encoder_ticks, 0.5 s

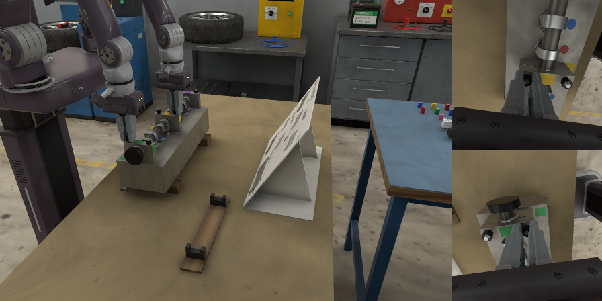R joints 3 9 37 114 0 20 -94, 349 -206 194, 0 0 -100, -100 -2 0, 12. L joints -29 24 31 90 0 34 115, 408 -6 194, 0 0 -100, -100 8 0, 12. Torso joints 795. Base. Camera 807 -970 627, -21 85 -49, 97 24 0
2086,2148,2469,3347,2044,2275,978,12,1714,2326,2406,3073,2047,2433,3352,12,795,0,0,2048

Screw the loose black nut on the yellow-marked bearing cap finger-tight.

2085,2149,2468,3347,2048,2277,1738,0,1715,2322,2408,3078,2049,2429,2588,0,795,0,0,2048
